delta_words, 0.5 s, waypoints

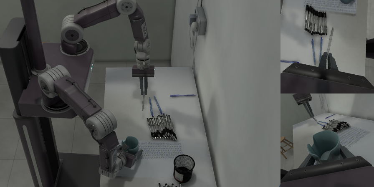R -18 1446 1158, 34 50 79, 92 1 -40, 80. L 41 1393 1498, 4 96 -29, -99 7 8, 8. Camera 1485, 1 68 73, 100 -2 0

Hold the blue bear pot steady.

R near 1 tipaway 0 close 6 L left 7 up 70 near 89 tipaway 11 cw 39 tipright 16 close 2
